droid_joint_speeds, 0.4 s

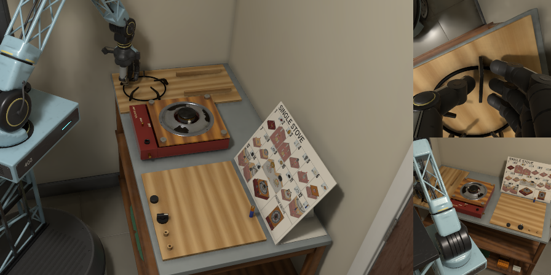R joints -86 41 -1 105 3 28 -18, 115 680 55, 0 10 -99, -19 98 10, 20, tips 0 -23 176, 30 20 178, 0 21 178, -30 20 178. Torso joints 482. Base. Camera 999 -851 1247, -23 72 -65, 93 37 8

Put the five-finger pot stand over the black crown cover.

[0.00, 0.00, 0.00, 0.00, 0.00, 0.00, 0.00, 0.93, 0.000, 0.015, 0.000, 0.000, -0.010, 0.000, 0.000, -0.015, 0.000, 0.000, -0.012, 0.000, 0.000, 0.000, 0.000, 0.000]
